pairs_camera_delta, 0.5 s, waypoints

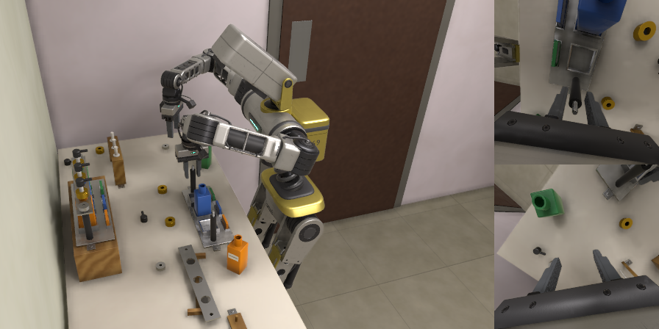R -282 -132 1901, -4 83 56, -22 54 -81, 60. L -198 34 1798, -4 83 56, -94 16 -29, 32. Base. Camera 1983, 3 -83 -56

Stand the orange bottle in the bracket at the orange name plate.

R: position x=+0 y=+0 z=+0 | L: position x=+10 y=-37 z=-62 rotation rx=-0.1 ry=+3.1 rz=+2.2 grip=+38
